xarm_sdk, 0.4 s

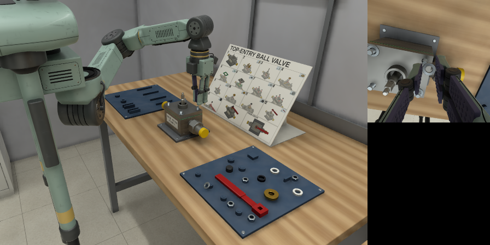R 623 -36 135, 0 -1 -100, 21 -98 1, 20. Base. Camera 73 -834 534, 46 76 -46, 85 -52 0
arm.set_servo_cartesian([623.1, -36.0, 135.2, 179.4, -0.2, 11.8])
arm.set_gripper_position(140)
base.move(0.0, 0.0, 0.0)

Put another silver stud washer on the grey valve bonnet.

arm.set_servo_cartesian([622.9, -30.3, 122.9, 179.8, 0.0, 11.9])
arm.set_gripper_position(137)
base.move(-0.2, 0.2, 0.0)
